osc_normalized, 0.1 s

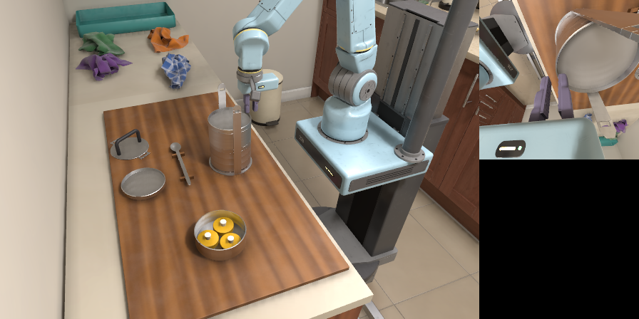R 409 18 1033, 1 0 -100, 100 0 1, 13. Base. Camera 730 831 1544, -27 -74 -62, -94 34 0

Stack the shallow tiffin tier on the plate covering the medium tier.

[-0.033, 0.087, 0.007, -0.006, 0.002, 0.000, 0.56, 0.000, 0.000, 0.000]
